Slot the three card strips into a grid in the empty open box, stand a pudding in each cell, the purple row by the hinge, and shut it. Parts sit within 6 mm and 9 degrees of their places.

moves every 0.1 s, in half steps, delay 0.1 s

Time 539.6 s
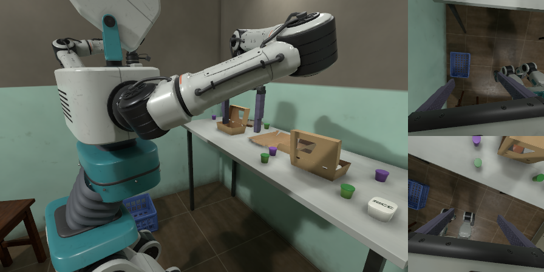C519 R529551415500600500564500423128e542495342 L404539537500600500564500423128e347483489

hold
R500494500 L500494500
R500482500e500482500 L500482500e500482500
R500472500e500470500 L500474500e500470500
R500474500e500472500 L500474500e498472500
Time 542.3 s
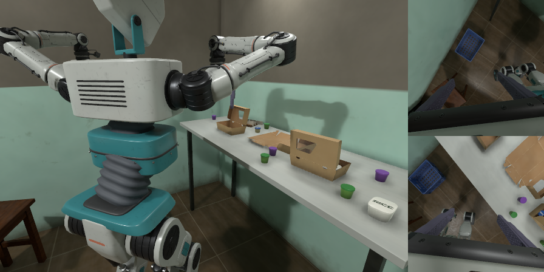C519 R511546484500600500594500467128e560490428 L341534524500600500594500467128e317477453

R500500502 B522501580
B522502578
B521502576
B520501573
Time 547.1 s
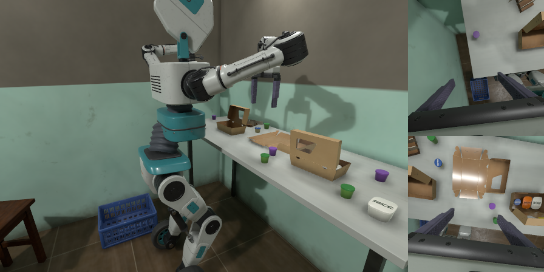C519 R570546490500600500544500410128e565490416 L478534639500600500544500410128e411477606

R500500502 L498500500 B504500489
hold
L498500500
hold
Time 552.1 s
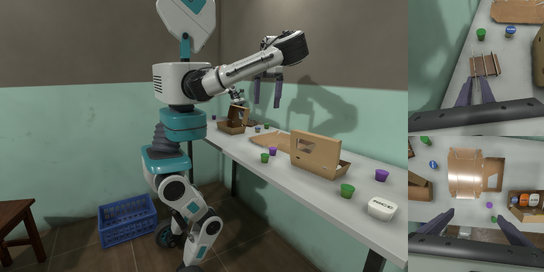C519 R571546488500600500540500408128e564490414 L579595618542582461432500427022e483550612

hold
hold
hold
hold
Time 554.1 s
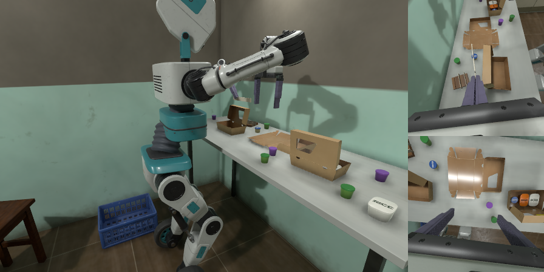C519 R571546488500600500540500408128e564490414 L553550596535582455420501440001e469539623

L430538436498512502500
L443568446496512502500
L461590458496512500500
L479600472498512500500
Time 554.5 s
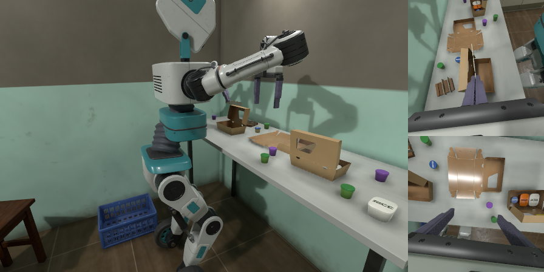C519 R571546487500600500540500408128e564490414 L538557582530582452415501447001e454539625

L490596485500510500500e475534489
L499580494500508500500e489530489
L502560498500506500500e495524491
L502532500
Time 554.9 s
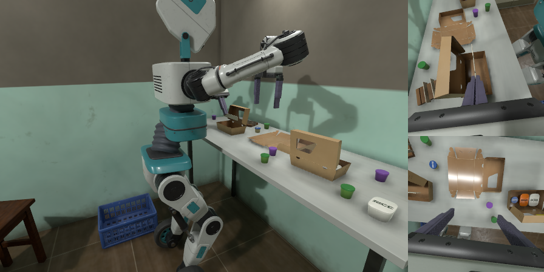C519 R571546488500600500540500408128e564490414 L535577578526582449411500454001e447546623

hold
L500500502
hold
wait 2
L504516504
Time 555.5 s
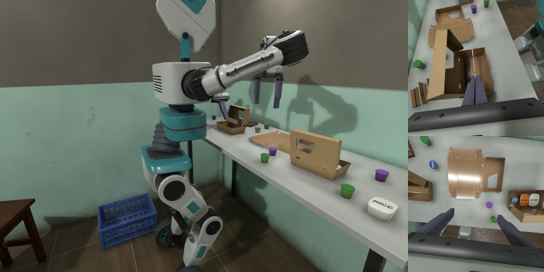C519 R571546488500600500540500408128e564490414 L535581578526582449411500455001e447548622

L509534507
L507544505498500500500
L502544502
L500542500
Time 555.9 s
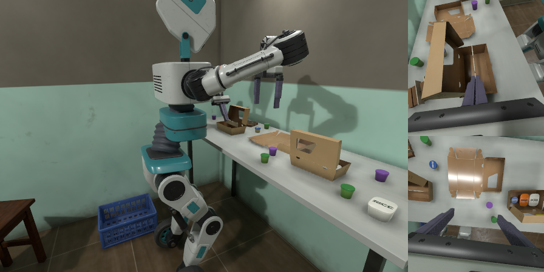C519 R571546488500600500540500408128e564490414 L537587579526582449411500455001e447550622

L500536500
L500528500
L500520500
L498512500
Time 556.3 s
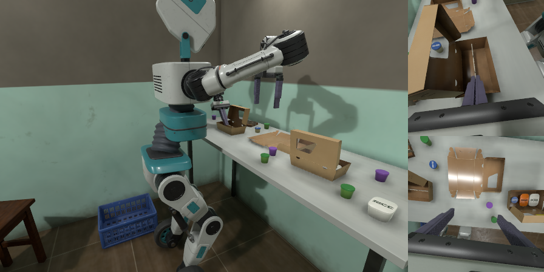C519 R571546488500600500540500408128e564490414 L537595579526582448411500455001e445552620

L500508500500500500511
hold
hold
hold
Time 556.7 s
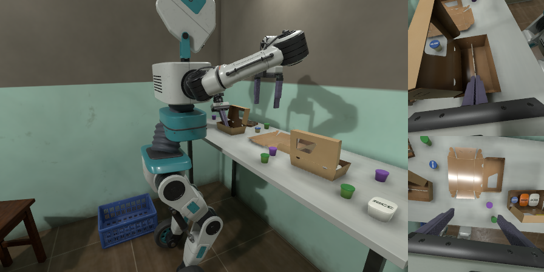C519 R571546488500600500540500408128e564490414 L536597579526582448411500455011e445553620

hold
hold
L500472500
L500442500
L498420502504498502500
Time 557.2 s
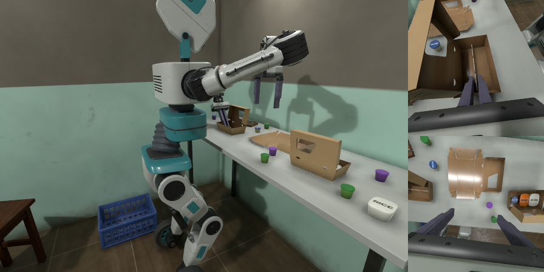C519 R571546488500600500540500408128e564490414 L537595579526582448411500455012e445552620

L498406502507494505500
L498398502509492507500
L500398504511490505508
L505400507511490505500
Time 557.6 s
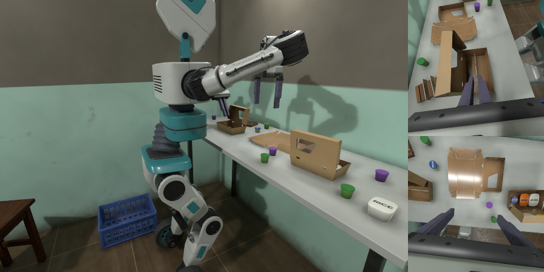C519 R571546488500600500540500408128e564490414 L536575580525585453412500452012e450546623

L509402511511490507500
L522416516509492507500e561446505
L535436522509492507500e549434506
L553464536509490507500e548442500
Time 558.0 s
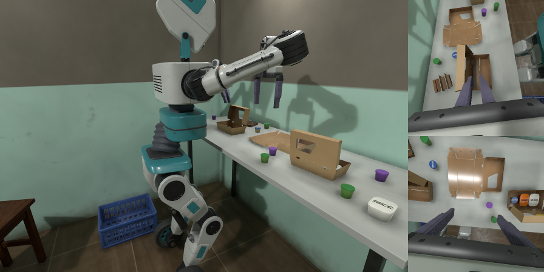C519 R571546488500600500540500408128e564490414 L539554582525589462416500445020e463537625

L568492546511490507500e553458492
L578514551511490507500e555472486
L581530553511488507500
L578548551513488507500
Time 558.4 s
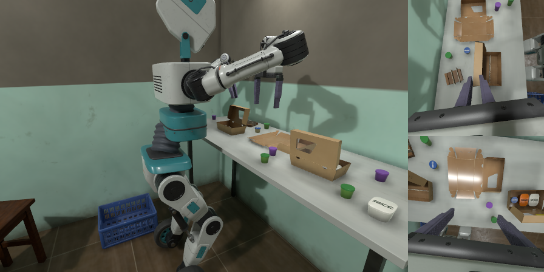C519 R571546488500600500540500408128e564490414 L552550591521593471421499439020e475526623

L572564546513488507500
L563576541511488507500
L554586534511490507500
L548590529511490505500
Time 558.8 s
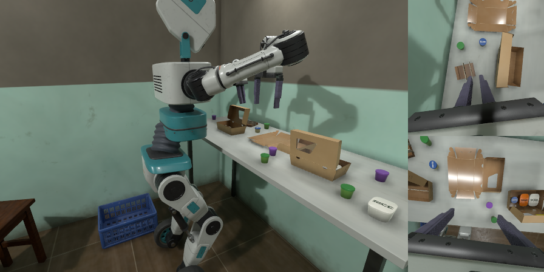C519 R571546488500600500540500408128e564490414 L568563602517597480427499432020e487527617

L541586523509492505500
L530572519506494503500
L520556514506494501500
L511530507
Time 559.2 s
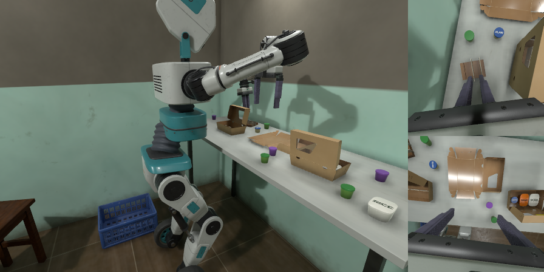C519 R571546488500600500540500408128e564490414 L576580607513598486431499428020e495531612

L504510502502500500500
hold
hold
L500522500
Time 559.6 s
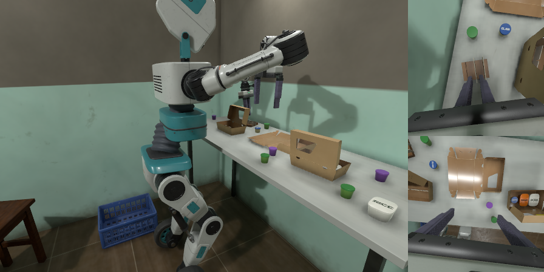C519 R571546488500600500540500408128e564490414 L578584608513599488432500427020e496532611

L500544500
L500548500
L502538500
L500526500
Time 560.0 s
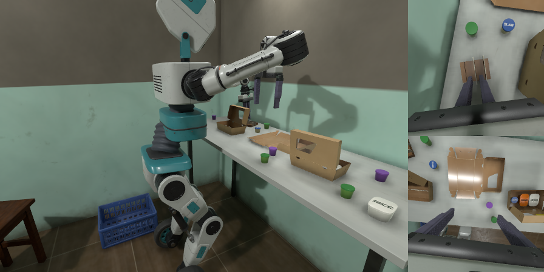C519 R571546488500600500540500408128e564490414 L578591608513599488432500427020e495535610

L500514500
L500506500
L500502500
L500500500500500500480
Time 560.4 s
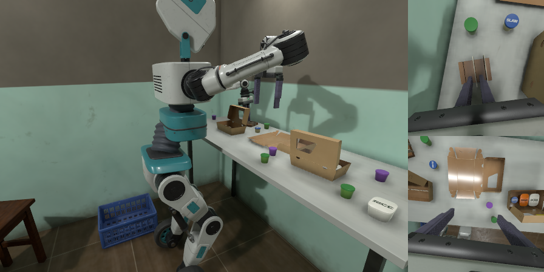C519 R571546488500600500540500408128e564490414 L578595608513599488432500427020e495537610

hold
L500500500
hold
hold
hold
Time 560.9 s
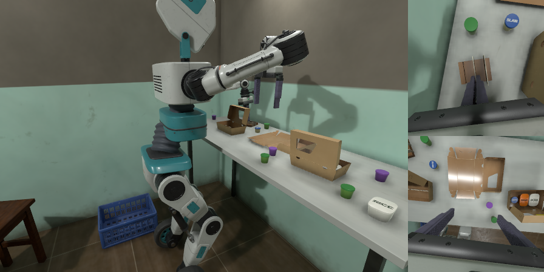C519 R571546488500600500540500408128e564490414 L578595608513599488432500427001e495537610

hold
hold
L500474500e499480506
L500444500500498500500e501468508
L498418500500488500500
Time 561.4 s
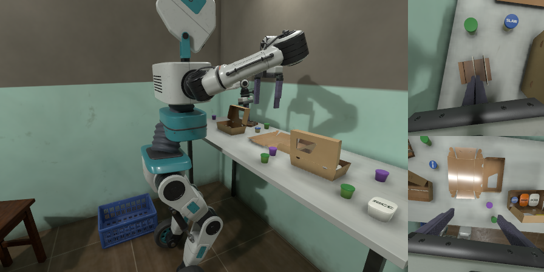C519 R571546488500600500540500408128e564490414 L578593608513599488432500427001e495535610

L494404497500480500500
L482400488500474500500
L471406477500472500500
L459416462498470502500
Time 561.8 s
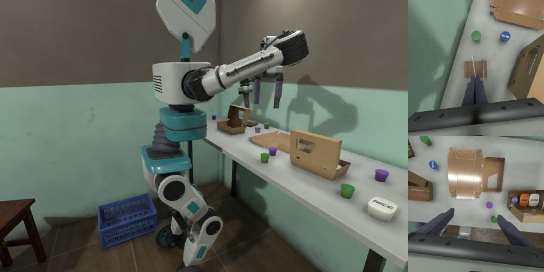C519 R571546488500600500540500408128e564490414 L576573607515598490442501418001e494528613

L452426451498468502500e476470519
Re500500500 L445438442500468500500e467456524
Re500500502 L438446437500468500500e463446524
L434456431498468502500e466446518
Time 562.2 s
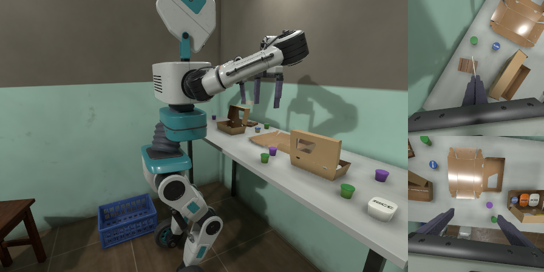C519 R571546488500600500540500409128e564490414 L566557597517598495463501407001e488521617

L433464429496466502500e469452514
L431472427496466502500e483466506
L431480425498466502500e484464504
L431496424498466502500e488466501
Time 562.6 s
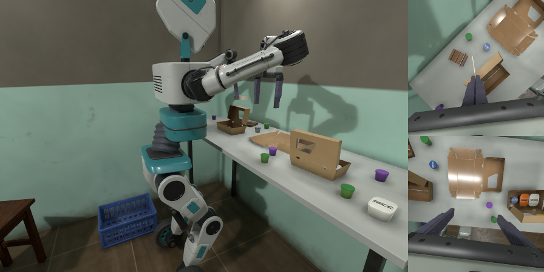C519 R571546488500600500540500409128e564490414 L551548581518598499488501401001e482511620

L433508425498468502500e498478498
L444530432498470502500e509492495
L457554443498472502500
L477578458498472502500
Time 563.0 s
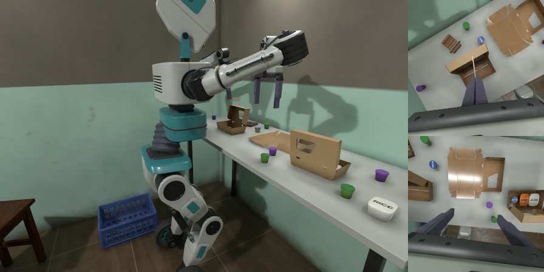C519 R571546488500600500540500408128e564490414 L538550566518598504513501401001e481505620

L495592472498472502500
L507596487498472500500
L516592496498476500500
L516576502498482500500
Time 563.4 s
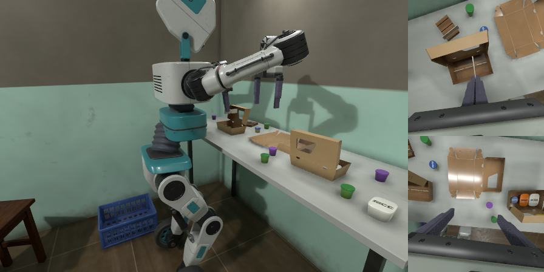C519 R571546488500600500540500408128e564490414 L535569559516598507535501406001e486512618

L515554504500486500500
L508528503
L504508500500498498500
hold
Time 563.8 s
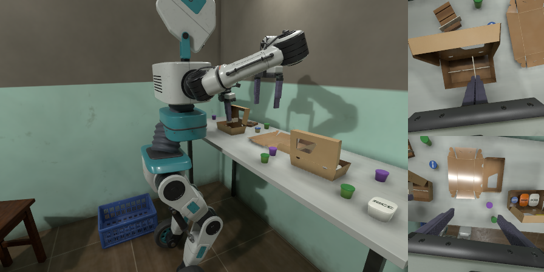C519 R571546488500600500540500408128e564490414 L538581560515599508544501410001e488519617

hold
L504514502
L508530503498500500500e498510500
L506534501e496510502
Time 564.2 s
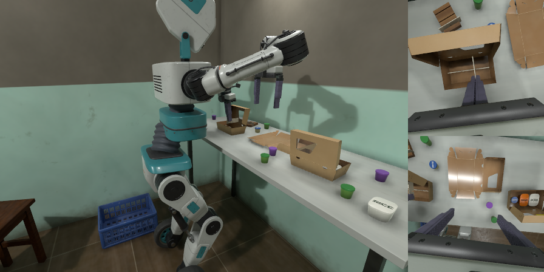C519 R571546487500600500540500408128e564490414 L539582560516598508545500411001e488520618

L502530500
L500526500
L500518500
L500514500
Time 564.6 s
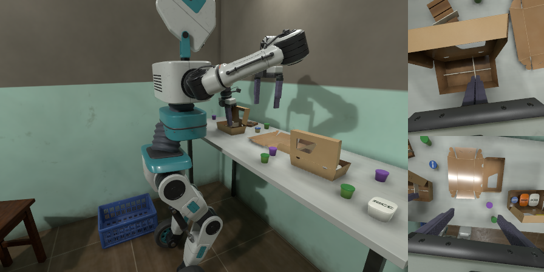C519 R571546488500600500540500408128e564489413 L540589560515599507545500411001e487522618

L500516500
L500518500
L500518500
L500518500
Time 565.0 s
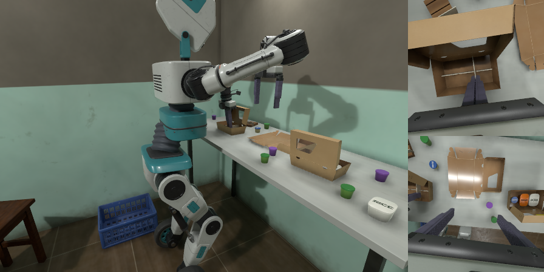C519 R571546488500600500540500408128e564489413 L540593560515599507545500411001e487524618

L500518500
L500514500
L500508500500500500515
L500504500
